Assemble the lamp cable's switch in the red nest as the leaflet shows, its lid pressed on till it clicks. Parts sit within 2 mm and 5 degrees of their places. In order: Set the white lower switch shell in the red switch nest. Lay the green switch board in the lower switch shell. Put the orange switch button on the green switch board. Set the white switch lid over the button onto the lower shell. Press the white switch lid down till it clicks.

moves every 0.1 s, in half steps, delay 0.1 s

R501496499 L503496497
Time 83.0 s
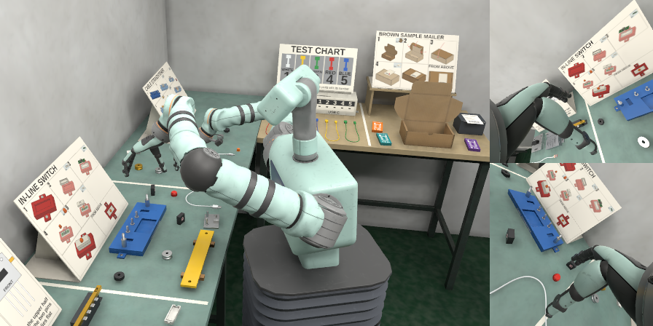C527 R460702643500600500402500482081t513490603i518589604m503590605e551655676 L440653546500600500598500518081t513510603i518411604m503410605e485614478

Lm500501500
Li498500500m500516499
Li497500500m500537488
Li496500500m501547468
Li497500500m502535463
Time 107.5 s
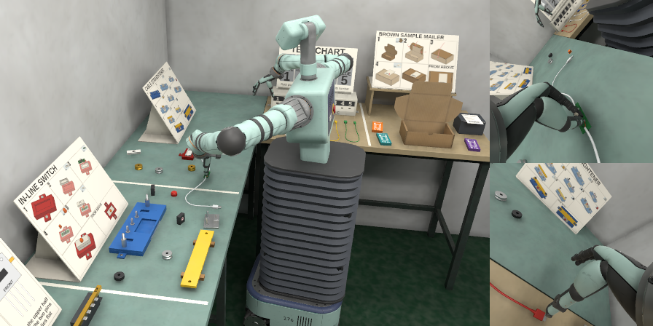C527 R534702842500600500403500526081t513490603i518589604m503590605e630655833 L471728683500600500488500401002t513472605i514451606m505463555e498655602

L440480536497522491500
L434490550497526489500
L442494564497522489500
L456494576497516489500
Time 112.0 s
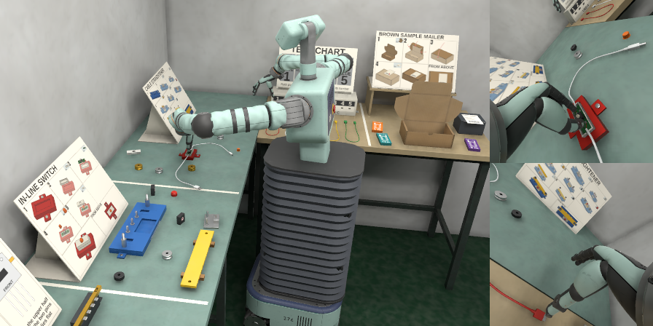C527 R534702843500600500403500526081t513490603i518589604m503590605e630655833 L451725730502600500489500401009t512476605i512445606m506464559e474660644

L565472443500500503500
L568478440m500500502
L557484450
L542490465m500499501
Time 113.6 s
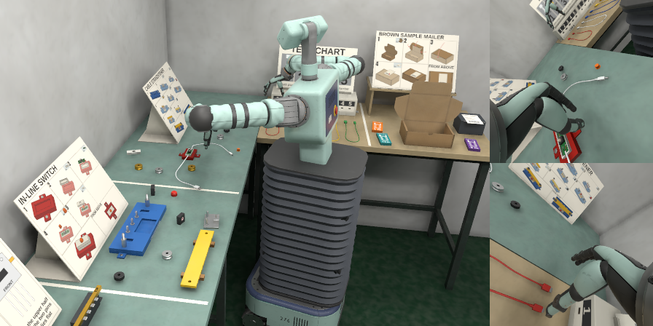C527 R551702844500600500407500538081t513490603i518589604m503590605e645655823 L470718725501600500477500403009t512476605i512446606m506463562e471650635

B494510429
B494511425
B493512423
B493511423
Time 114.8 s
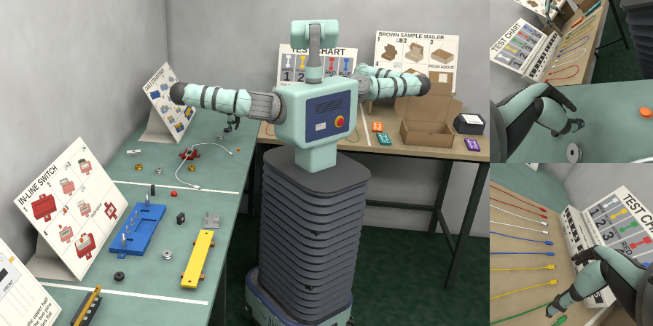C527 R632702822500600500445500584081t513490603i518589604m503590605e698655752 L498718770500600500426500433009t512476605i512446606m506463562e447650695

B499501491
hold
hold
hold
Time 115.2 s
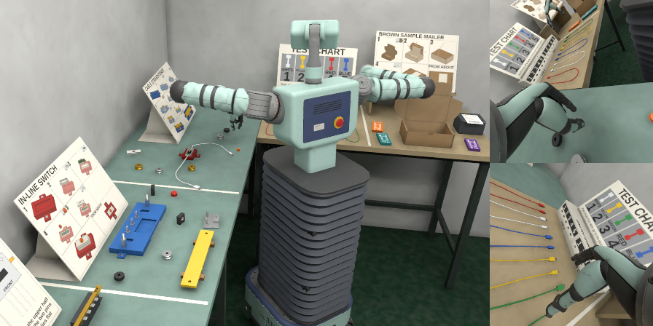C527 R636702819500600500448500586081t513490603i518589604m503590605e699655746 L501718772501600500423500436009t512476605i512446606m506463562e447650699

hold
hold
L502496479t500502500i500498500
L504494460500498500500
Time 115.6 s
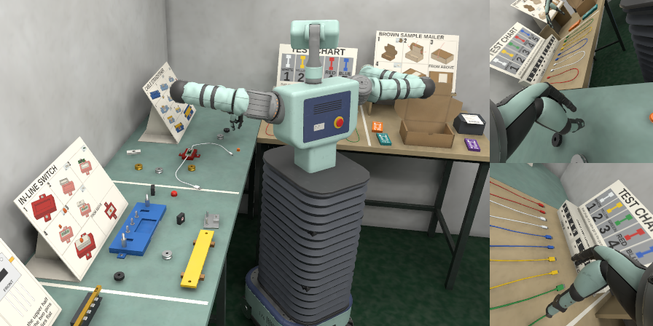C527 R636702819500600500448500586081t513490603i518589604m503590605e699655746 L501718772501600500424500436009t512476605i512446606m506463562e447650699

L505492439500492500500
L507494424500486500500
L507500418500482500500
L507508421500482500500
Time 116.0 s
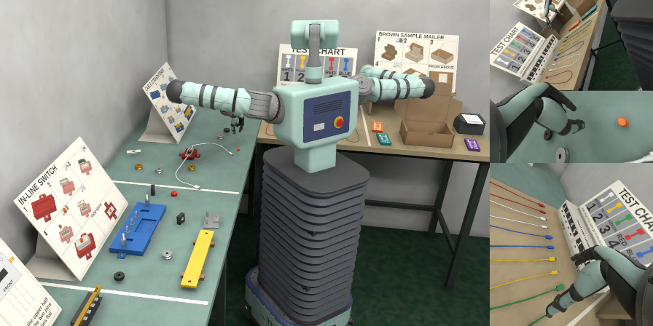C527 R636702819500600500448500586081t513490603i518589604m503590605e699655746 L502717758500600500429500430012t512478605i513444606m506463562e445647690

L507518441500486500500
L505528462500490500500
L503532480500494500500
L500528492
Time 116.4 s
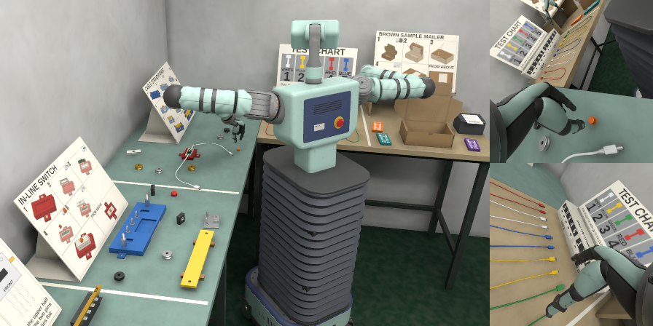C527 R636702819500600500448500586081t513490603i518589604m503590605e699655746 L503722747500600501436501423012t512478605i513444606m506463562e444648679

L500516497
L499506499500498500500
hold
hold
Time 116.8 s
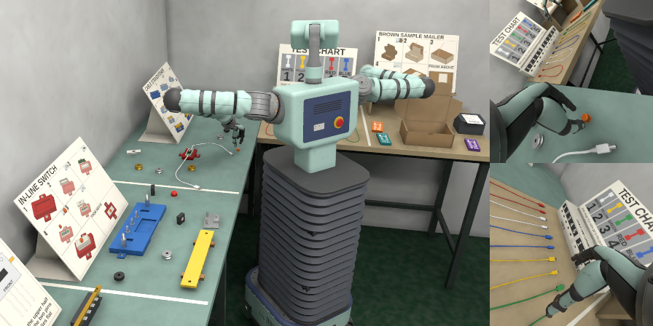C527 R636702819500600500448500586081t513490603i518589604m503590605e699655746 L503726747500600501437501422012t512478605i513444606m506463562e444651679

L501498499
hold
hold
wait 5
L500508497499502501500
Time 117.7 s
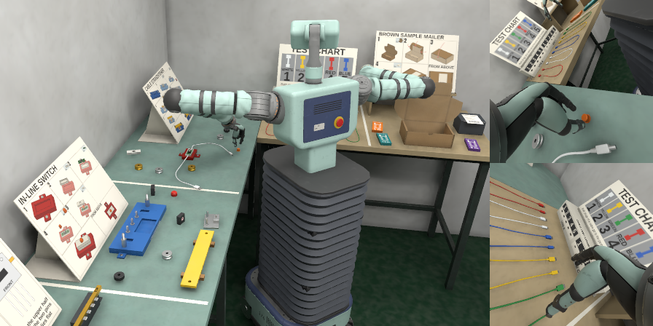C527 R636702819500600500448500586081t513490603i518589604m503590605e699655746 L503726747500600501437501422012t512478605i513444606m506463562e444652679

L500518497
L500520497
L500520497
L500514497
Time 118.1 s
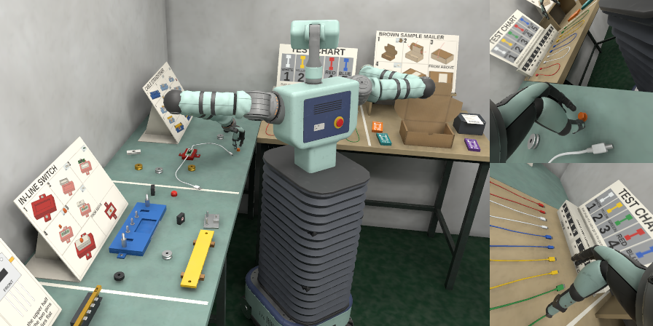C527 R636702819500600500448500586081t513490603i518589604m503590605e699655746 L503730747500600500436500423012t512478605i513444606m506463562e444654680

L500506497
L500502497
hold
hold
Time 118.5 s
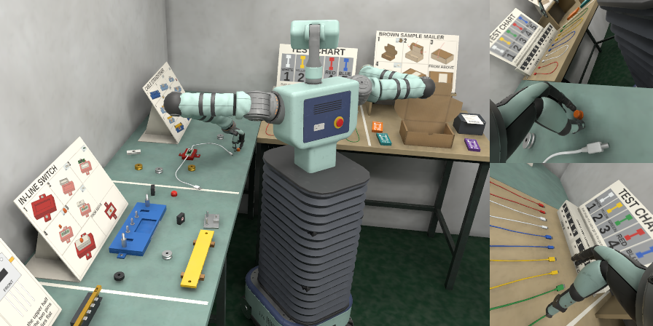C527 R636702819500600500448500586081t513490603i518589604m503590605e699655746 L503732747500600500437500423012t512478605i513444606m506463562e444656681

Lt501496500i501505500
Lt501493500i501507500
Li501508500
Lt500494500i500508500
Lt500497499i500505498
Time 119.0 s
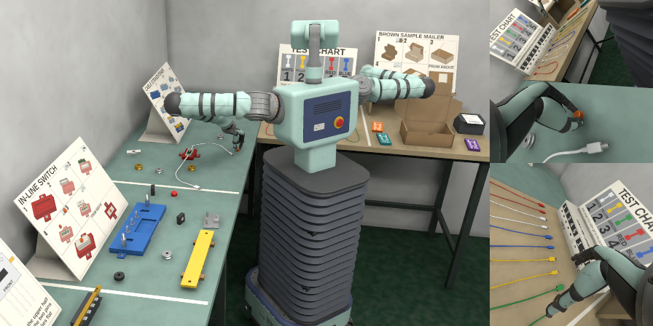C527 R636702819500600500448500586081t513490603i518589604m503590605e699655746 L503732747499600500437500423004t513473605i513449606m506463562e444656681

Lt500493498i501508497m500500499
Lt501489496i502511495m500500497
Lt501487496i502511496
Lm500500497
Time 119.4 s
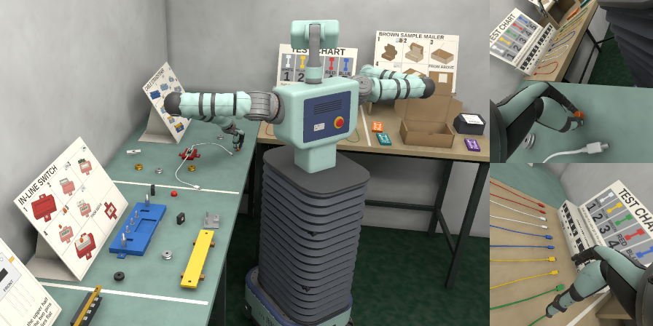C527 R636702819500600500448500586081t513490603i518589604m503590605e699655746 L503732747499600500437500423003t513473605i513451606m506463561e444656681

Lm500500497
hold
hold
L500476497500498500500m500500497
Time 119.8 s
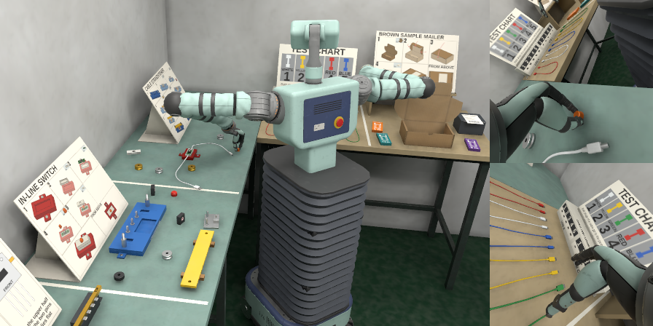C527 R636702819500600500448500586081t513490603i518589604m503590605e699655746 L503732747499600500437500423003t512473605i513451606m506463557e444656681

L497454497
L486442494500494500500
L470440490500490500500m500500498
L447450482500488500500
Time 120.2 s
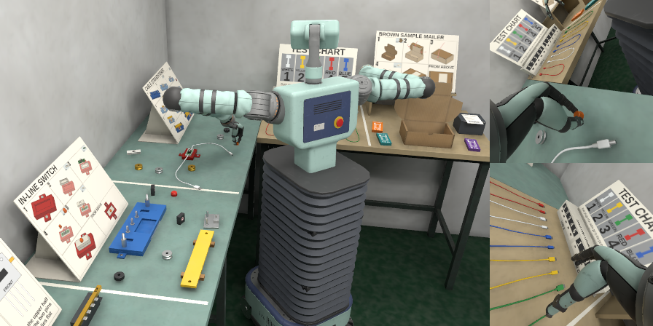C527 R636702819500600500448500586081t513490603i518589604m503590605e699655746 L501723746499600500439499420003t512473605i513451606m506463554e444650678

L424464476500486500500
L409478472500484500500
L403488469500482500500
L403494469500482500500
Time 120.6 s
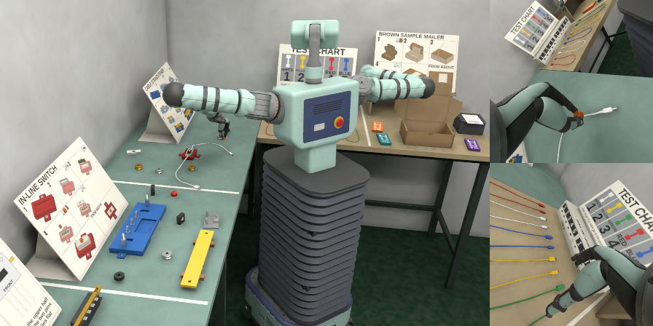C527 R636702819500600500448500586081t513490603i518589604m503590605e699655746 L484716741500600500449500414003t512473605i513451606m506463553e446640663

L403498469500482500500
L402500470500482500500
L404502470500484500500
L416508473500486500500
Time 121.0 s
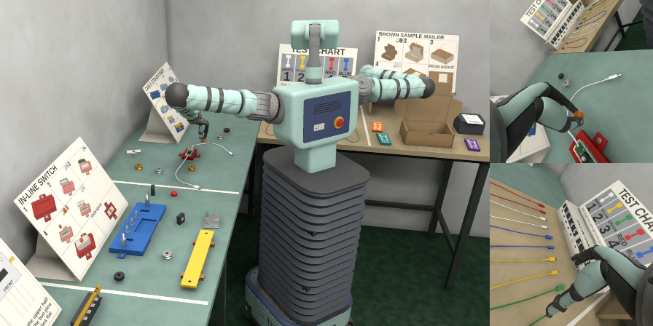C527 R636702819500600500448500586081t513490603i518589604m503590605e699655746 L462716734500600500461500408003t512473605i513451606m506463553e450637651

L431512478501490501500
L458516485500494503500
L483518491
L496512496
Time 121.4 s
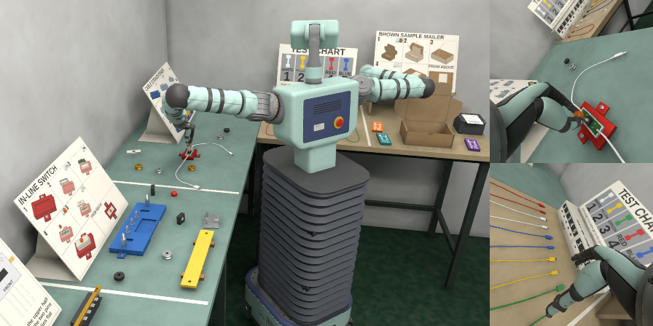C527 R636702819500600500448500586081t513490603i518589604m503590605e699655746 L449720731500600500467500406003t512473605i513451606m506463553e451637649

L499506499
L501500499500500500500
hold
hold
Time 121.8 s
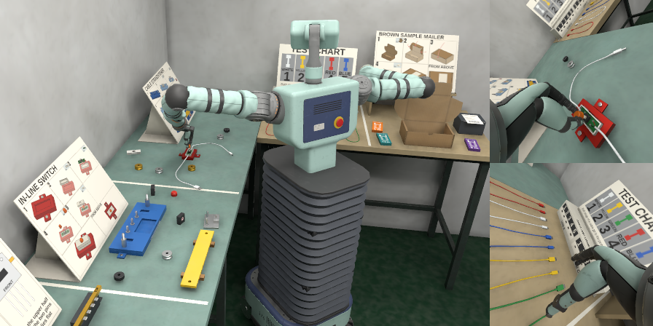C527 R636702819500600500448500586081t513490603i518589604m503590605e699655746 L449721730500600500467500406003t512473605i513451606m506463553e451638650

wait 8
Lt502488496m500499499
hold
L503498500
L503498503
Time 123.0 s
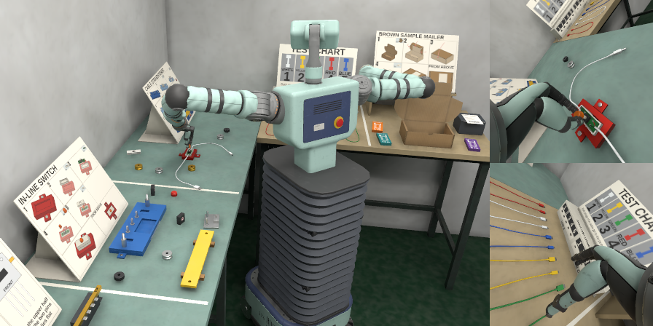C527 R636702819500600500448500586081t513490603i518589604m503590605e699655746 L449721730500600500467500406003t513472604i513451606m506462552e451638650

L501500504
L501502501
L501506499
L501506499
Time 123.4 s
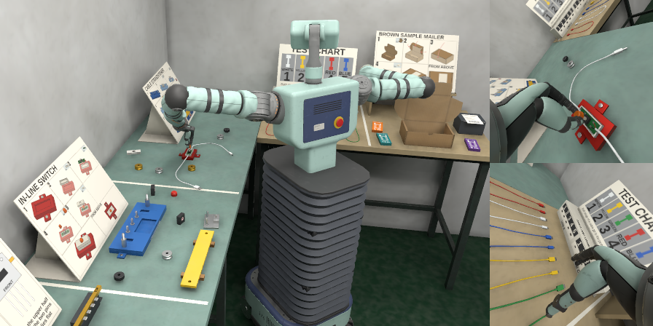C527 R636702819500600500448500586081t513490603i518589604m503590605e699655746 L449722731500600500467500405003t513472604i513451606m506462552e450638650

L501506499
L500504497
L500502497
hold
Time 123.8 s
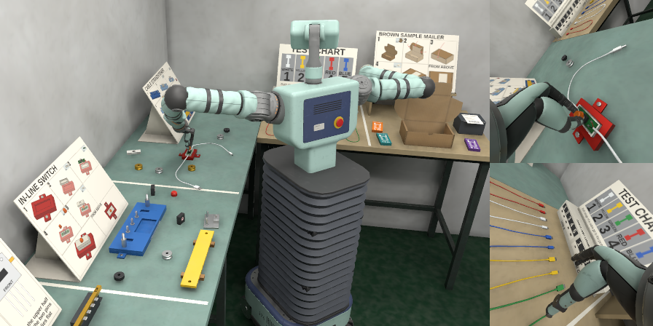C527 R636702819500600500448500586081t513490603i518589604m503590605e699655746 L449724731500600500467500406003t513472604i513451606m506462552e450639651

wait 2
L501498499
L501502496
L501504496
L501504499
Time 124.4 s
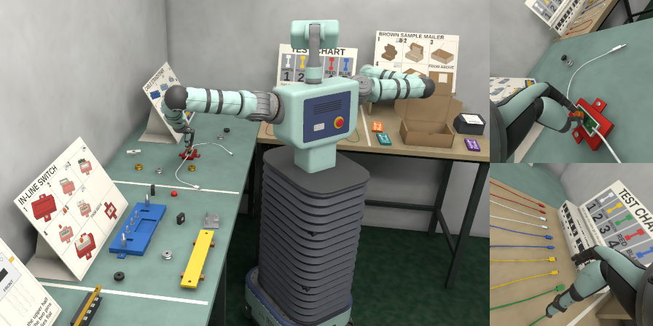C527 R636702819500600500448500586081t513490603i518589604m503590605e699655746 L449725731500600500467500406003t513472604i513451606m506462552e450639651

L501504499
Lt501492497i501508497
Lt500497499i500503499
Lt500501500i500499500
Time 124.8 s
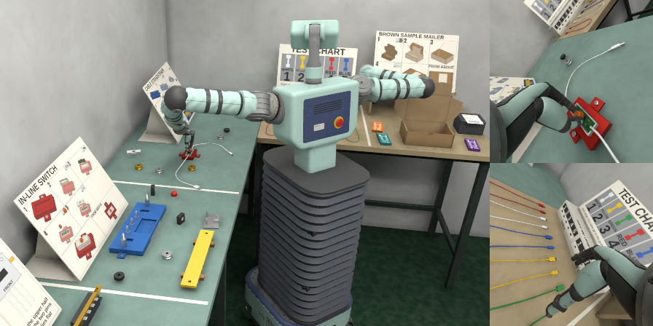C527 R636702819500600500448500586081t513490603i518589604m503590605e699655746 L450726731500600500467500406003t513472604i513451606m506462552e449640652

Lt500501500i500499500
Lt500502500i500498500
Lt500502500i500498500
Lt500505500i500494500m500500501
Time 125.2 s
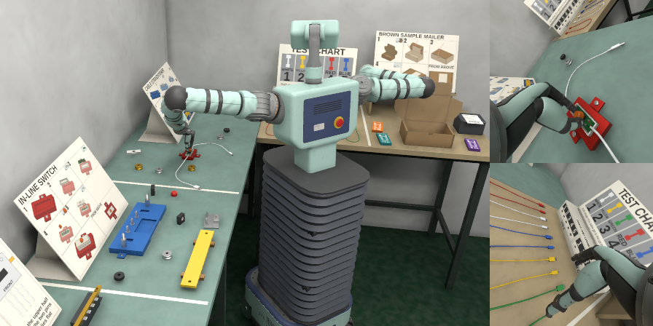C527 R636702819500600500448500586081t513490603i518589604m503590605e699655746 L450726731500600500467500406006t513474604i513449606m506462552e449640652

Lt500504500m500500502
Lt500502500m500500505
hold
Lm499500505
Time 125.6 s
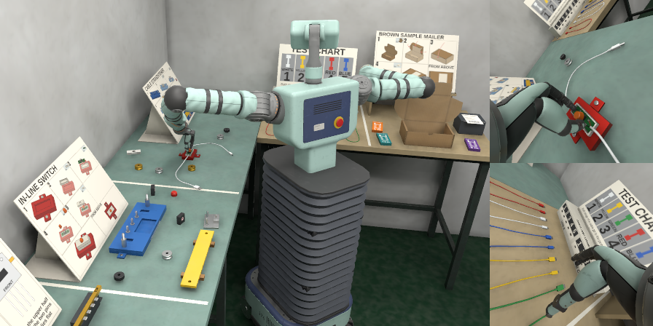C527 R636702819500600500448500586081t513490603i518589604m503590605e699655746 L450726731500600500467500406013t512478604i513443606m506462555e449640652

hold
hold
L496482499m500500502
L487466498500496500500t500502500i499499499
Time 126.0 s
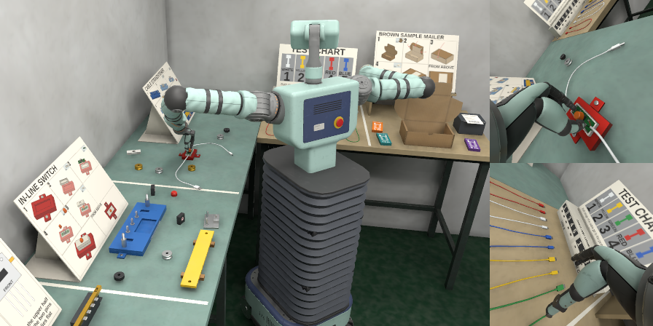C527 R636702819500600500448500586081t513490603i518589604m503590605e699655746 L450726731500600500467500406013t513478604i513443606m505462559e449640652

L465466498500490500500t500505500i499495499
L441474499500486500500i500495500m500500501
L418482499500480500500
L402490500500474500500i500499500e496500513
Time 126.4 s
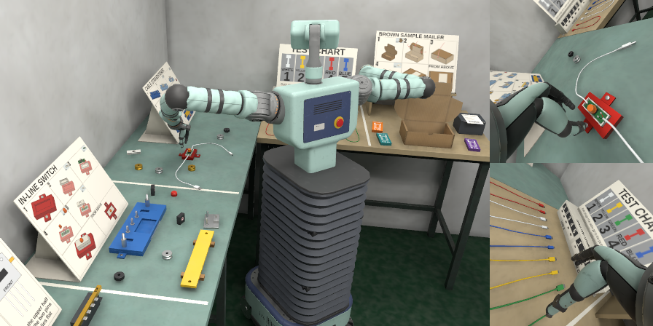C527 R636702819500600500448500586081t513490603i518589604m503590605e699655746 L442720731500600500473500404018t512482604i513439605m505462561e450638650

L400496500500470500500m500501501
L398496501501468501500
L398496498500468503500
L398498498500468503500
